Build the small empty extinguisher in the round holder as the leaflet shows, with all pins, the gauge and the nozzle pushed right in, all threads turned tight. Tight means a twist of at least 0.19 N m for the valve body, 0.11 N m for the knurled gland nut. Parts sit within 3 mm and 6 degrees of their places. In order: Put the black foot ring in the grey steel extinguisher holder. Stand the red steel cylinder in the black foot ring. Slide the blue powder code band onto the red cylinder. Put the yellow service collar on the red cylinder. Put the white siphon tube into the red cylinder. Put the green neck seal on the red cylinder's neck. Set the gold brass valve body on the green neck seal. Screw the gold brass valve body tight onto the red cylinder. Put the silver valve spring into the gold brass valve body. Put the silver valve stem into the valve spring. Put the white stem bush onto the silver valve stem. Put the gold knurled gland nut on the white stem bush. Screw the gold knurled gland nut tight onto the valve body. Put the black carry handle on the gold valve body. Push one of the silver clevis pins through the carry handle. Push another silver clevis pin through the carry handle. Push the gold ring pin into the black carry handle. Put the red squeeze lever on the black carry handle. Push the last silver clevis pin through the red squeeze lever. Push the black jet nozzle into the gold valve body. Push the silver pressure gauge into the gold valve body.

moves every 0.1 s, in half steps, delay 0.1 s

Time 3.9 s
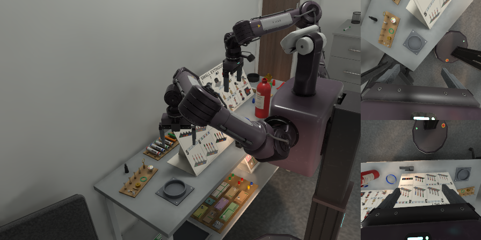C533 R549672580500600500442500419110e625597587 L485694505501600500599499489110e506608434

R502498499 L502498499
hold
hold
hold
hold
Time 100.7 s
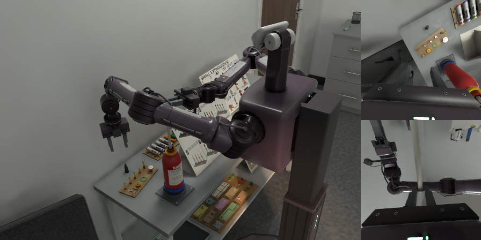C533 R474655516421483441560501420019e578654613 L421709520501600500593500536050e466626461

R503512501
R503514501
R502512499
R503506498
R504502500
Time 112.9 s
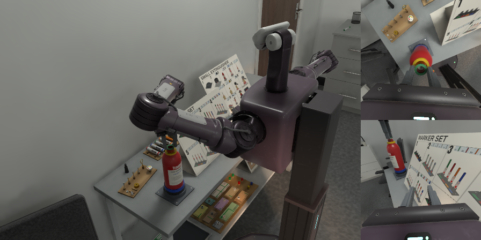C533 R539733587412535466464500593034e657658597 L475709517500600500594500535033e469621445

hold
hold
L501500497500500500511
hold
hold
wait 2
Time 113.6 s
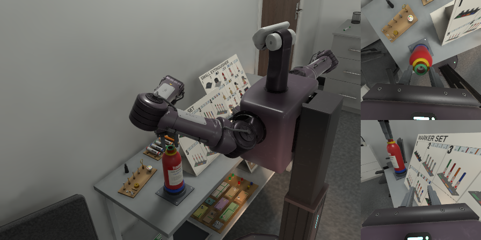C533 R539733587412535466464500593034e657658596 L476709517500600500594500535044e469621445

hold
L501498497
L501490497
L499482498
L500470504500508500500
L503460510500520500500e520464512
L505458525500542500500e530450524
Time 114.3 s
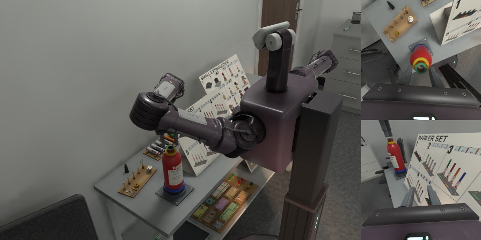C533 R539733587412535466464500593034e657658596 L475705517500600500594500533044e470619445

L507460540500564500500e527458540
L507466549500576500500e522468547
L507470549500576500500e520474548
L506478536500558500500e517482539
L503486521502538499500e511488524
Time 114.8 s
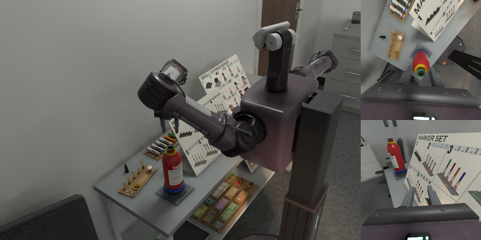C533 R539734587412535466464500593034e657658597 L477695529500600499597500476044e477609455

L502492508502520499500
hold
hold
hold
hold
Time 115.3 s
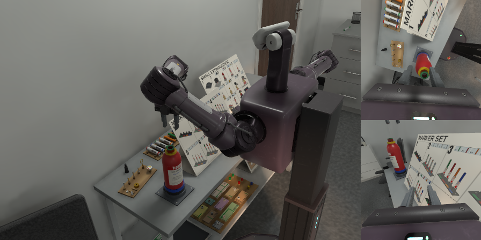C533 R539733587412535466464500593034e657658597 L477694532500600500591500458044e479607458

B500495498
B501486495
B502475491
B503466487
B503458484
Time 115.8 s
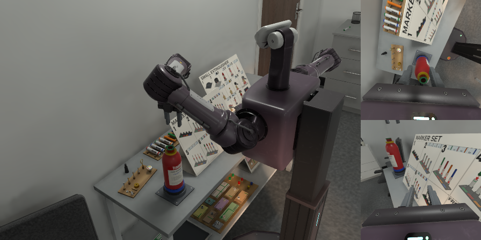C533 R545733593412535468466500594034e662658600 L482694539501600500590500457044e481607464

B504452482
B504447480
B504444479
B504443479
B503445479
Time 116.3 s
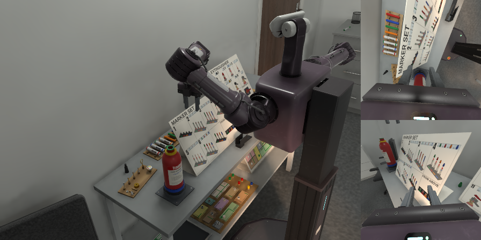C533 R573733622409535475474500597034e692658620 L506694574500600500586500450044e499607500

B503447480
B503451481
B503458484
B503466487
B502474490
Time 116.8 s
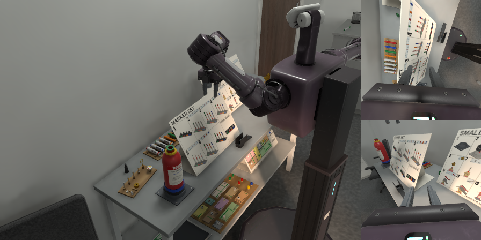C533 R597734643408534481480500598034e715658633 L527694600500600500583500444044e515607526

B501484494
B501493497
B502494498
B504487495
B506476491
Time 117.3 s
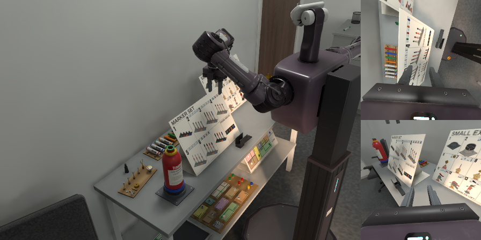C533 R602733647408535483482500598034e721658636 L531694605501600500582500443044e519607533

B509466488
B511457485
B512451482
B513447480
B514445480
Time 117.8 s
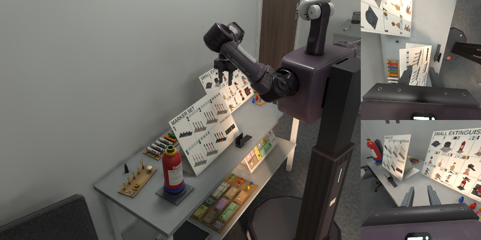C533 R624734670407535489488500599034e741658650 L551694632500600500578500438044e534607560

B514444480
B513445480
B513448481
B512453482
B510460485
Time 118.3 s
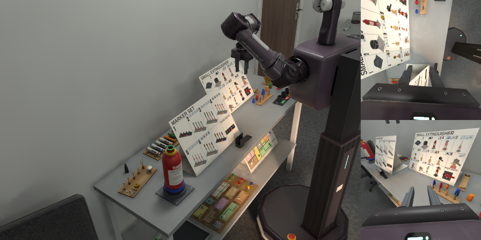C533 R649734692406534495495500600034e762658663 L574694660500600500574500432044e550607585

L494500494 B508468488
B506477491
B503487495
B502494498
B504492497
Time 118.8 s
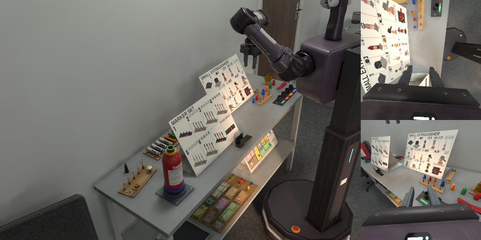C533 R663733702406534498498500600034e777658671 L586694673500600500571500430044e561607602

B508483494
B512472491
B517463487
B520455484
B522449482
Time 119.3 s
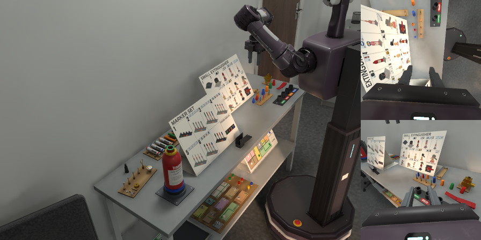C533 R677734717406535502503500600034e790658681 L599694691500600500568500427044e572607622

B524446481
B525444480
B524445480
B523447481
B521452483
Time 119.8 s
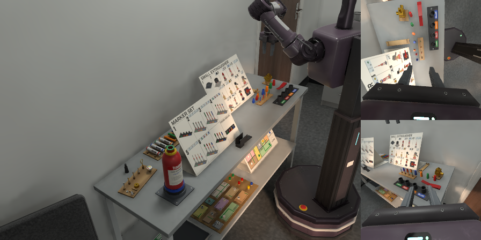C533 R706734743407534509510500599034e816658698 L626694722500600500563500422044e594607655

B519458485
B515466488
B511475491
B506486495
hold
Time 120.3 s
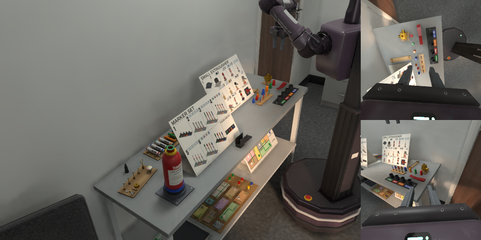C533 R723734756407534513514500599034e831658707 L643694739500600500559500420044e607607672

hold
hold
hold
hold
hold
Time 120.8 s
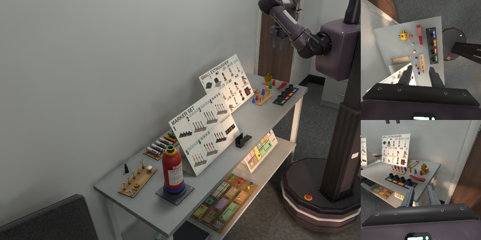C533 R722733756407535513514500599034e831658707 L642694738500600500560500420044e607607673

hold
hold
hold
hold
L498512505500510500508
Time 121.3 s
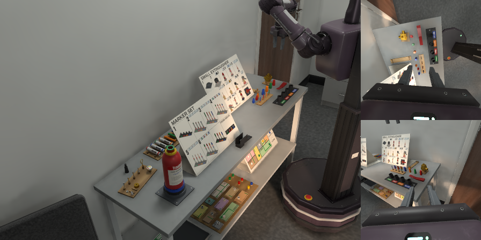C533 R723733756407535513514500599034e831658707 L642694738500600500559500420044e607607673

L500528516500522500500
L499550531500536500500
L497570543502550499500
L498582549502560499500e512542562
L497586552502564499500e511556568
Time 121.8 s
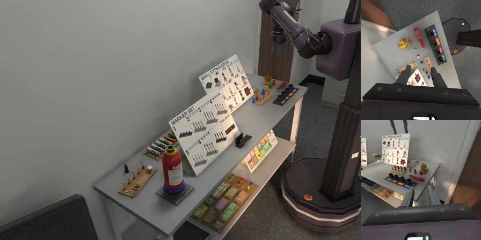C533 R723734756407535513514500599034e831658707 L642709748500600500525500403052e610613684

L497588552502566499500e512562567
L497588552503566501500e517566562
L497588552503566501500e520572560
L498588554502566499500e527572556
L497586555503566501500e530576552
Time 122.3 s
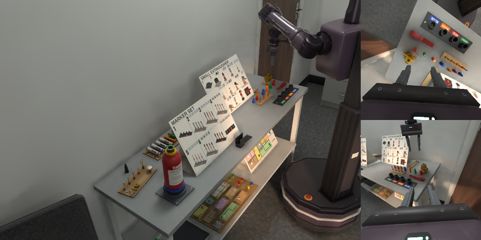C533 R723733756407535513514500599034e831658707 L641734764501600499463500407052e614631701

L496582550503562501500e531580547
L499568542502552499500e532566537
L499552531502540499500e526558526
L498530517503524501500
L498512505503510501500
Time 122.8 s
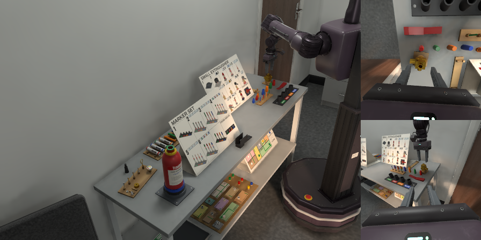C533 R723734756407535513514500599034e831658707 L640751774500600500427500431052e621647709

L498500501
L499500498500500500500
hold
hold
L497506495
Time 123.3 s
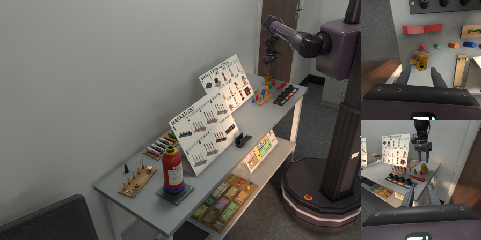C533 R723734756407535513514500599034e831658707 L640751775500600500426500432052e621647710

L499514494
L499526494
L498534497
L498532497e503532505
L500524496e499534503
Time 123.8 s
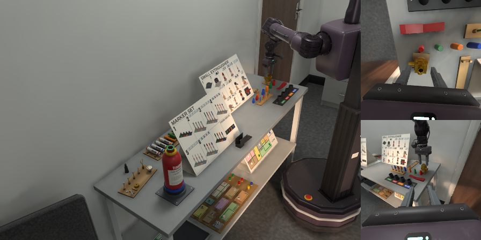C533 R723733756407535513514500599034e831658707 L640758774500600500427500432052e622650710

L498514497
L498508497
hold
L501500497
hold
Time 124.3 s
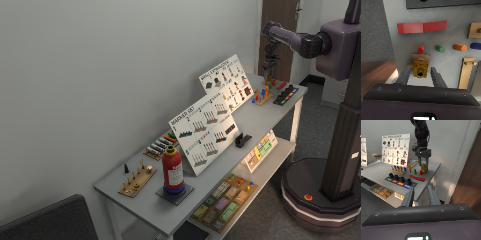C533 R723733756407535513514500599034e831658707 L640761774500600500427500432052e621655710

hold
L499498498500500500460
L498498497500500500460
L498498497500500500460
hold
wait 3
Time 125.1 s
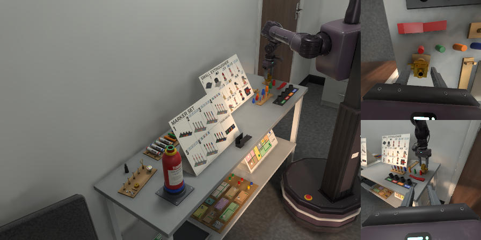C533 R723733756407535513514500599034e831658707 L640761774500600500427500432052e621655710

L501500497502500499460
L501500497502500499465
hold
L498498497
L498492497500500500500
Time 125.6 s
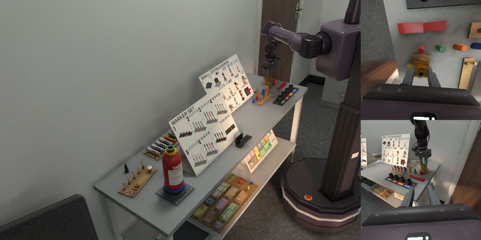C533 R723733756407535513514500599034e831658707 L640761774500600500426500432032e621655710

L499482498
L501468497
L499456494500496500500
L498442488500484500500
L501434477500468500500
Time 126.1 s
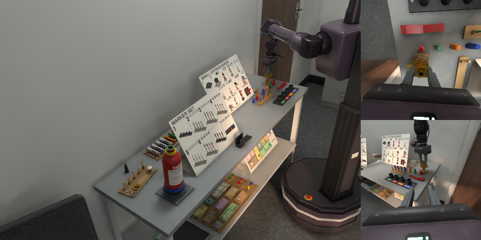C533 R723733756407534513514500599034e831658707 L640752773500600500430500428032e618650708

L500422463500444500500
L501414449500422500500e455464466
L500408443499412498500e460450461
L501406440499408498500e472434458
L502406439500406500500e482424455
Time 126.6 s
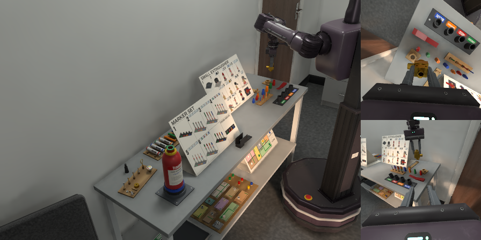C533 R723734756407535513514500599034e831658707 L641729760500600501494501400032e607636697

L502406439498406501500e491418452
L501406440497406499500e496420447
L501406440499406498500e495430443
L500410443499410498500e497438442
L499416445499418498500e503444445
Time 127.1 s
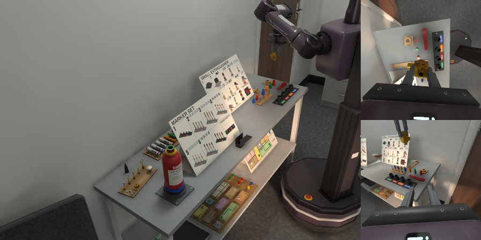C533 R723733756407534513514500599034e831658707 L642703745500600501574501432032e604616681

L501438458497438499500e506456458
L500460472497458499500e505474476
L499480487500480500500
L498492497500494500500
hold
